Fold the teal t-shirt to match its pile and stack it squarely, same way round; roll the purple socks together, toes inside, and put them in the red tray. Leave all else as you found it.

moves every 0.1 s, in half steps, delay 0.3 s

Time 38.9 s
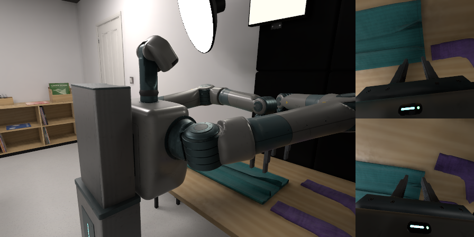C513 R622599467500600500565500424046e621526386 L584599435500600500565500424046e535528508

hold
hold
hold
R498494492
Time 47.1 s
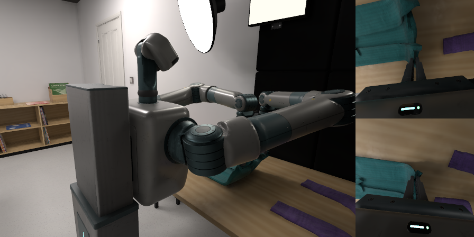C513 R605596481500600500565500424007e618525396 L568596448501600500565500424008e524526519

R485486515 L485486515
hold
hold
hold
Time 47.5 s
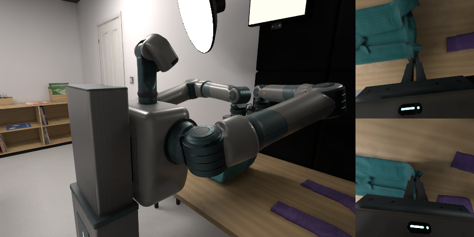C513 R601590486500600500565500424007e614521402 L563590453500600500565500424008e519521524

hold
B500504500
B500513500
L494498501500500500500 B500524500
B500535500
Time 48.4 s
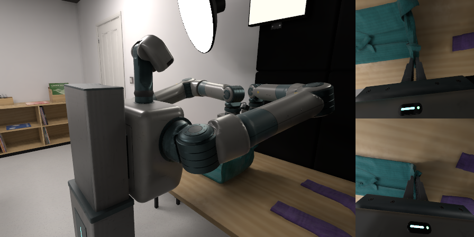C513 R595590494499600500565500424007e607520411 L557590460500600501565501424008e512521532

B500565501
B500566501
B500565500
B500563500
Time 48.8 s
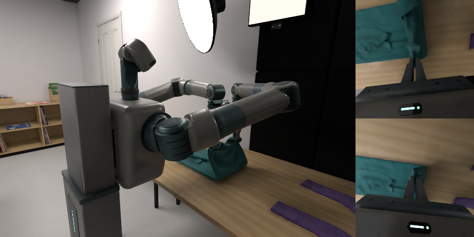C513 R578590513499600500565500424007e591520429 L541590480500600500565501424008e496521551

B500559501
B500552501
B500545500
B500536500
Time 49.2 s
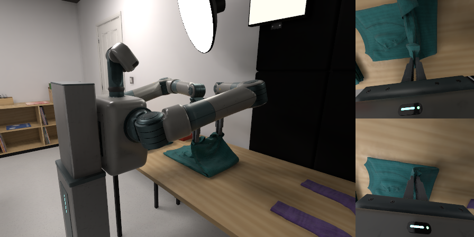C513 R559590535500600500565500424007e573520451 L522590502500600500565500424008e477521573

B500526500
B500516500
hold
hold
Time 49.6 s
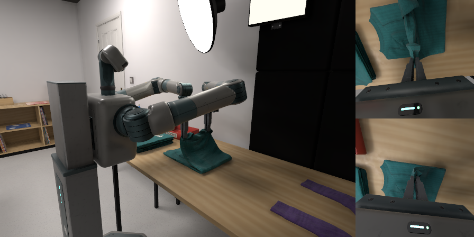C513 R545590551500600499565500424007e559520467 L508590518500600500565500424008e463521589

B500500500
hold
hold
hold
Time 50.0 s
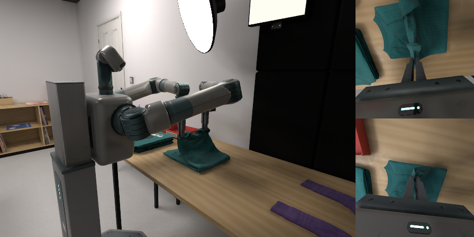C513 R543590554500600500565500424007e557520470 L506590521500600500565500424008e461521592

hold
hold
hold
R495498503497500496500 L491498506497500496500
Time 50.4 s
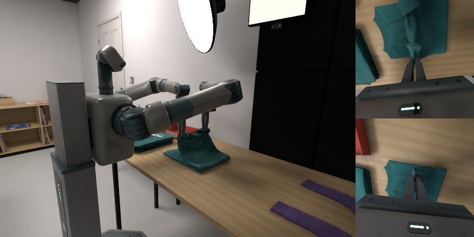C513 R543590554500600500565500424007e557520470 L506590521500600500565500424008e461521592

R489500508494500493500 L485500515493500495500
R478508523490500490500 L475508528488500490500
R468516535487500486500 L465518538483500487500
R458528545482500483500 L459528547480500484500
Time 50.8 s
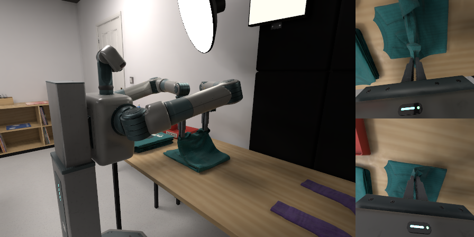C513 R543590554500600499565500424007e556520470 L506590521500600500565500424008e460521592

R455538550480500482500 L453538550478500482500
R451550551478500480500 L454548552478502482500
R453558550477500478500 L453558550478500480500
R455566548477500478500 L455566548478500480500
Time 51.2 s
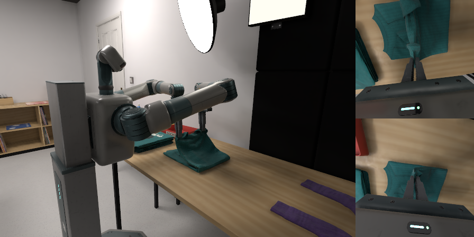C513 R539592559506600493565490425007e552519480 L501592526507599492565490425008e451526603

R458570545477500478500 L458572543478500480500
R463572540478500480500 L461574541476500481500
R468572535478500480500 L466574535478500480500
R471570528480500482500 L472570530478500480500
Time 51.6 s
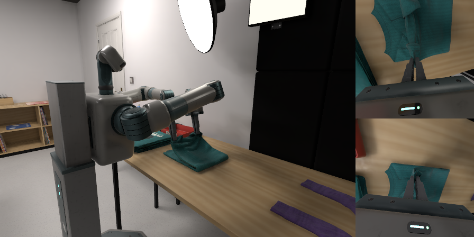C513 R532601567517596480563473427007e541523499 L494601535517596480563473427007e434539617

R476564523482500481500 L476566523480500482500
R483556516485500485500 L481556518485500485500e411562516
R486546513487500488500 L488546511488500490500
R493532506 L493532506493500493500
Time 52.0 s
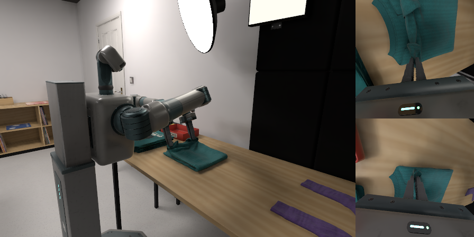C513 R526613574527590467559457431007e527532515 L488613541528590467559457431007e414555626

R496520503 L496522503
R498510500
hold
hold
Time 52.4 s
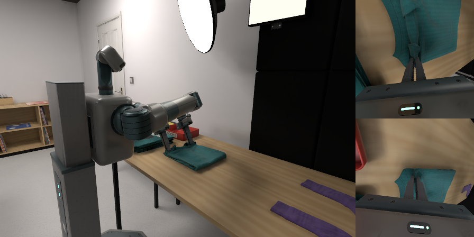C513 R524622576534585460555448435007e518540523 L486622544534585460555448435007e402564628

hold
hold
R499498496502500500539 L500500498502500500539
R500496498502498502500 L500496498505500503500
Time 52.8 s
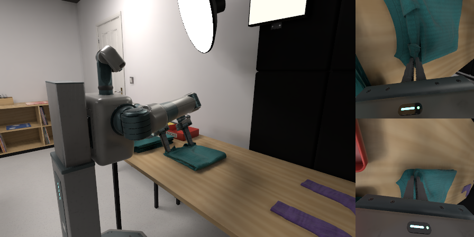C513 R524623577534585460555447435007e517541524 L486623544534585460555447436007e400565629

R498490498507498505500 L498492498507500505500
R495488503513498512500 L495490503513498512500
R495488505520500516500 L493488506518498517500
R491486508525500521500e551480461 L491486508525500521500
R488488511530500525500e556482456 L488486511530500525500
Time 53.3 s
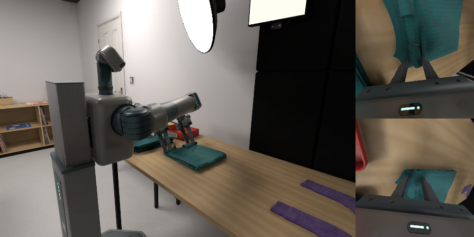C513 R523623577534586461556448435046e518540523 L485623544533586461556449435046e402564628

R482488514532500526500e559486449 L485486515532500526500
R481486518532500528500e559494447 L481486518534500528500
R480480521532500528500e557500448 L480482521534500528500
R483476518532500528500e556502446 L483476518534500528500
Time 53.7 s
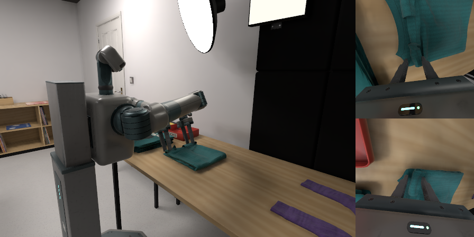C513 R522621578525593472561463430046e526537517 L484621546524593472561463430046e411558627

R486468511528500525500e550498447 L486470513530500525500
R493462506523500522500 L491462506523500522500
R499460496515500513500 L500462498515500513500
R506464491 L506466491
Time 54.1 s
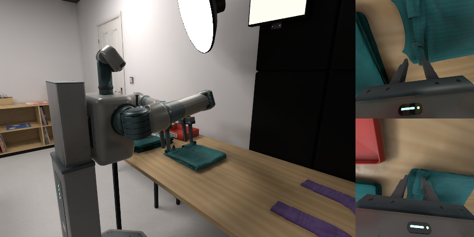C513 R519619582510599489565486425046e535535508 L481619549510599490565486425046e424548623

R506476489 L506476489
R505486493
hold
hold
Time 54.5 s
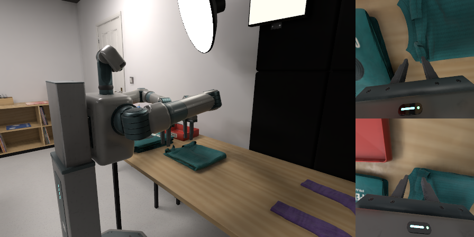C513 R519613582501600500566499425046e542533501 L481613550500600500565500424046e432540619

hold
hold
hold
R501498496 L501500496
R501498494
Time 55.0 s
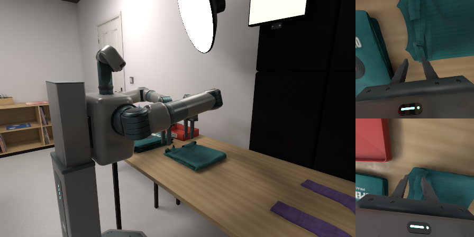C513 R520612581500600500566500425046e542533500 L481612549500600500565500424046e433539618

L501500496
R499498496
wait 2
R509494484 L513494485
R522490467500502502500 L527488472
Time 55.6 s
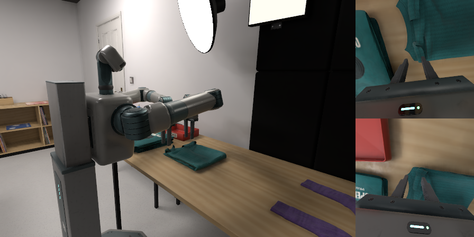C513 R520612581501600500566500425046e543533500 L482612549500600500565500424046e434539618

R539484443 L549482451
R552480426 L564478434
R562482416502502502500 L574482422502500502500
R567486411503500504500 L575486417503500504500
R569492410505500503500 L574492415505500503500e595488415
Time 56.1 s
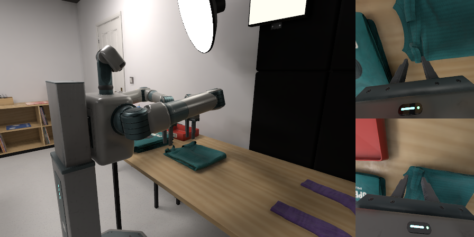C513 R522611577500600500565500424046e546532496 L485611545500600500565500424046e438538615

R572494412505500505500e548502398 L574494413505500503500e590486410
R572496412 L572496412505502503500e587494407
R572498412503500505500 L572498412505502503500e582500403
R570500412503500505500 L570500412505500503500e576500401
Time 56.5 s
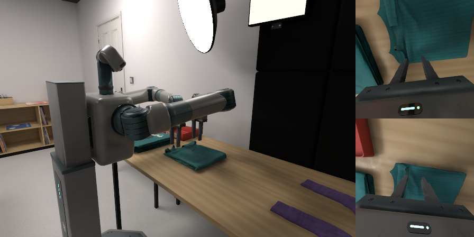C513 R533609563499600502565502424046e555531480 L498608533498600501565502424046e454536603

R570502412505500505500 L570502414505500503500
R570502412505500503500 L570502414505500503500
R570504412505500503500 L570504414505500503500
R568510414505500503500 L570508414504500501500
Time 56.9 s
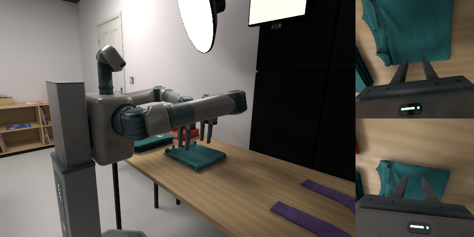C513 R545608549496600504565506424046e562531463 L510608518496600504565506424046e468535587

R567516417505500503500e512520410 L567514417504500501500
R557516429503500504500 L557516429504500501500
R544514444503500504500 L544516446504500501500
R526510466 L526510468
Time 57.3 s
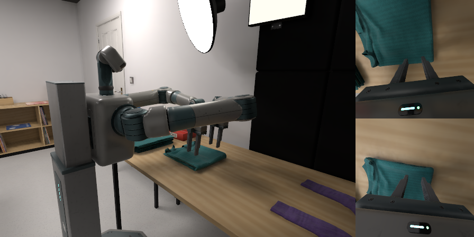C513 R557609535493599508565510424046e566535445 L522609504493599507565510424046e478536569

L513504485
hold
hold
hold
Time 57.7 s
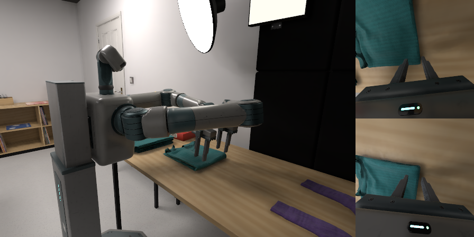C513 R566612525491599510564513425046e567537434 L530612494491599510565513425046e484538555

hold
hold
R496496501 L496498501
R495496503
hold
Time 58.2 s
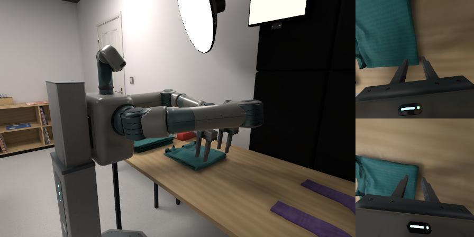C513 R566613524491599510564513425046e567537433 L531612494492599510565513425046e484538554

L496498501
hold
L496498501
hold
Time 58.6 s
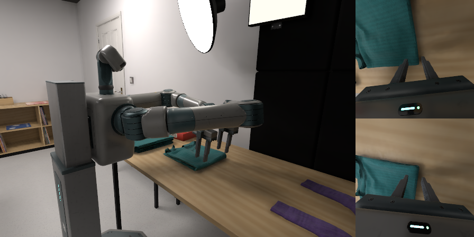C513 R566612525491599510564513425046e567537434 L531612494492599510565513425046e484538554

R498500500 L496500501
R498514500 L496514501
R496528503500500498500 L496528501
R495540505 L496540503
R495544507 L496546503
R495546505500500498500 L495548503
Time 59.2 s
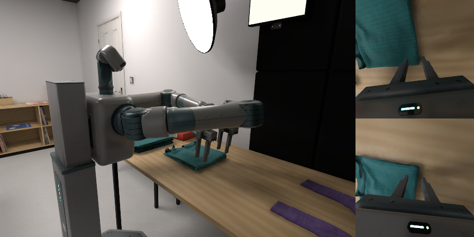C513 R566614525491599510564513425046e567537434 L531613494492599510565513425046e484538555

R495544505 L495546503500500498500
R495530503 L496532501
hold
hold
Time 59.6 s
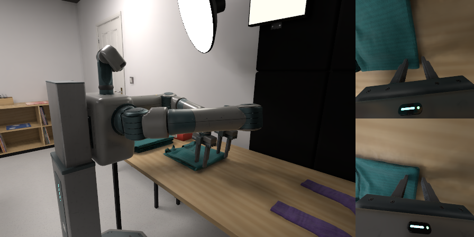C513 R566621526492599509564512424046e567541435 L530621495492599510565513425046e485543555

R498498500
hold
hold
R498498500
R498502500 L496500501
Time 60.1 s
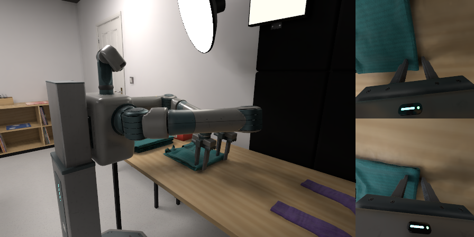C513 R565624526492599509564512424046e567543436 L530624495492599509565512425046e485546555

R496504501 L496502501
R496506501 L496504501
R496506501 L496506501
R496506501 L496506501
R496506501 L498506500
R496506501 L498504500
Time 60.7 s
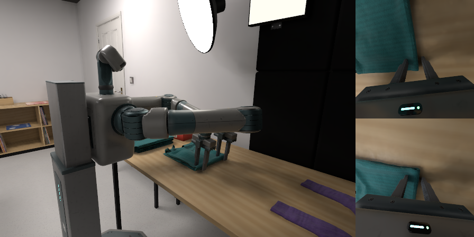C513 R565625526492599509564512424046e567543436 L530625495492599509565512425046e484546555

L498504500
R498504500
hold
hold
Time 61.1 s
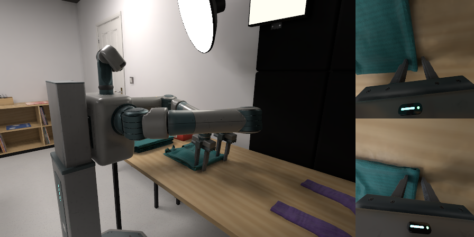C513 R565626526492599510564512424046e567544436 L530626495492599509565512425046e485547555

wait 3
R498500500500500500460 L498500500498500500460
R495500503500500500460 L495500503498500500460
R493500506498500498490 L493500506500500500465
R491504506498500498495 L489502508
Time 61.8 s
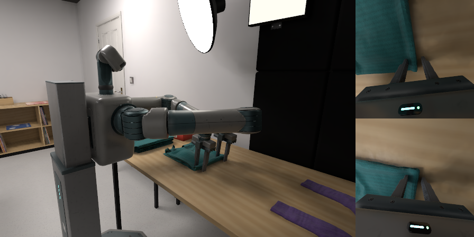C513 R565626526492599510564512425046e567544436 L530626495492599510565512425046e485547555

R490502510498500500492 L489504508
R489500508500500500495 L488502511
R490502510500500500495 L486500511
R488500511 L486500513
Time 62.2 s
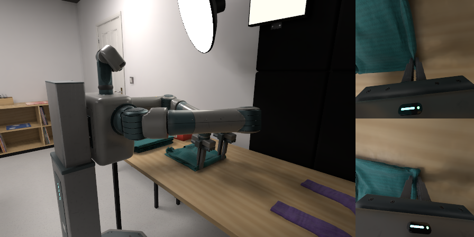C513 R565626527493599510565512425008e567544437 L530625496492599510565512425007e484547556

R488500511 L488500513
hold
L493500506
L495502503500500500500
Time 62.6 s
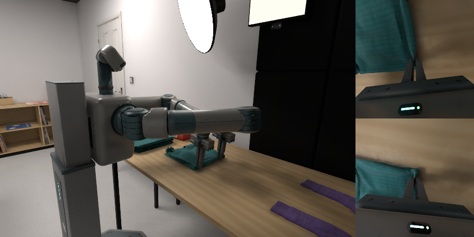C513 R564626528493599509564512424008e567544439 L528625497492599509565512425007e484546558

hold
hold
hold
hold
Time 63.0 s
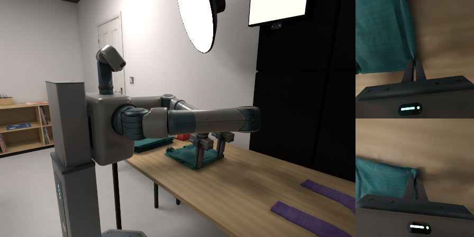C513 R563626529493599509565512424008e567544439 L528625498492599509565512425007e483546560

hold
R495490503 L493490506
R491478506 L489478508
R488458511498500500500 L484462513498500500500
R485444515 L481448518
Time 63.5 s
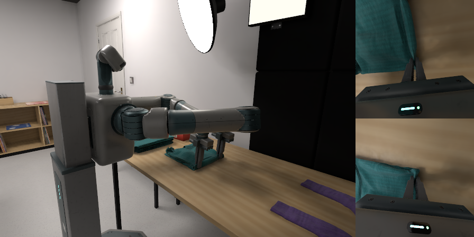C513 R563626529493599509565512425008e567544439 L528625498493599509565512425007e483546560

R480436521498500498500 L476440523498500498500
R475436526498500498500 L473440528
R471440528497498496500 L470442533498500498500
R470442533495498497500 L468444535498500498500
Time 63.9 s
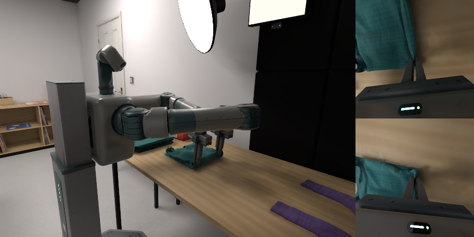C513 R561620531493599509565511424008e567542441 L526619500493599508565511425007e482544563

R468444535495500497500 L468444535495500497500
R467444537495500497500 L466446535
R466444535 L466446535495500497500
R466446535497500496500 L466446535
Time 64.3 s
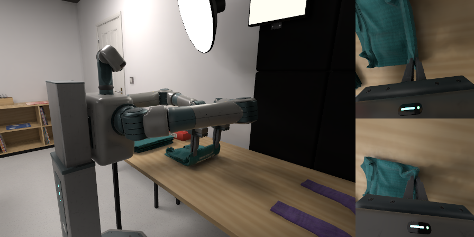C513 R557610536494600507565509425008e566536446 L521610505494600507565509424007e478538570

R466444535497500496500e483464548 L466446535498500498500
R465446536497500496500e482462551 L467446537498500498500e465468546
R467446537495500497500 L465446538495500497500
R467446537495500497500 L465446538
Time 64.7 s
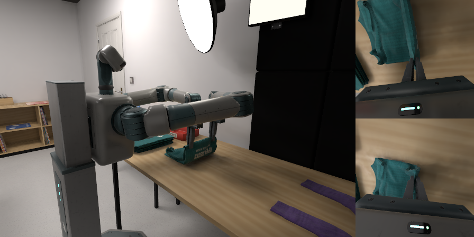C513 R552601542496600505565506424008e564531453 L516601511496600504565506424007e473534578

R467446537 L466446535495500497500
R466446535497500496500 L466446535
R466446535497500496500 L466448535498500498500
R465446536497500496500 L465448538498500498500
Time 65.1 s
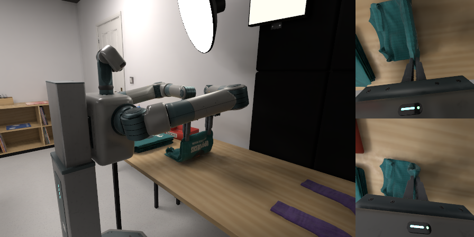C513 R547593548497600502565503424008e561525461 L511593517498600502565503424007e467528586

R465448538 L465448540
R463448540 L463448540
R461448541 L463450540
R463450540 L463450540500500500500
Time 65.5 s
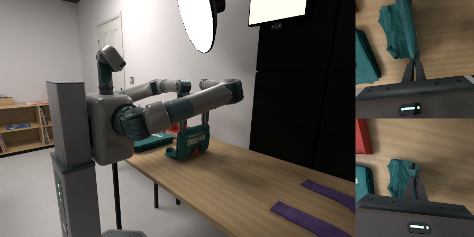C513 R542585554499600501565501424008e557520468 L506585523499600501565501424007e461524592

R463452540 L463450538
R463450540 L463452540
R461450541 L461452541
R463452538e463472546 L463452538
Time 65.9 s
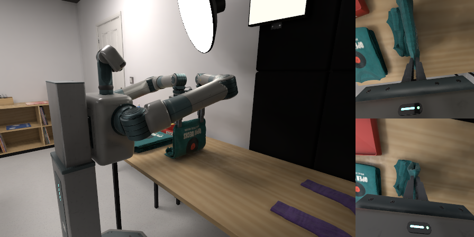C513 R536577560499600500565501424008e553515476 L501576530500600500565500424007e454520598

R468460533 L468458533
R475466526 L475466526
R485478515 L483478516
hold
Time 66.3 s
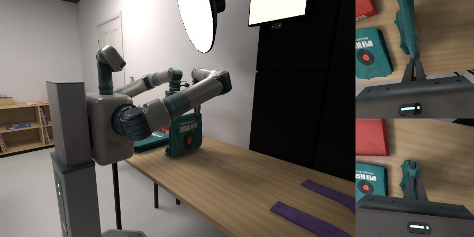C513 R530569567499600500565500424008e547511483 L495569536500600500565500424007e447516603

R496494501
hold
hold
R498496498
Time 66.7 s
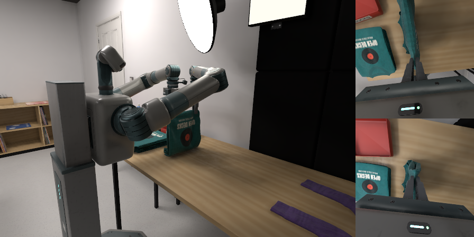C513 R528566570499600500565501424008e544508486 L492566539499600500565500424007e443514605

R498490498e497494507 L498490498e498492502
R498478498e497482507 L498478498e498478502
R498462498e499466506 L498462498e498464502
R498446498e499454506 L497448496e500454502
